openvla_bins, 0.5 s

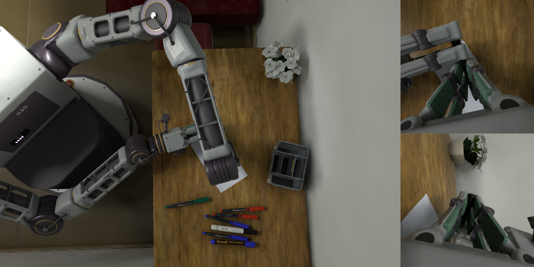R 30 -16 1089, 95 -29 10, 15 17 -97, 12. L 53 37 1088, 0 -22 98, 96 -27 -6, 10. Camera 1150, 1 -16 -99

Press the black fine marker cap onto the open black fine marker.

128 128 128 128 127 128 59 128 128 128 128 128 128 12
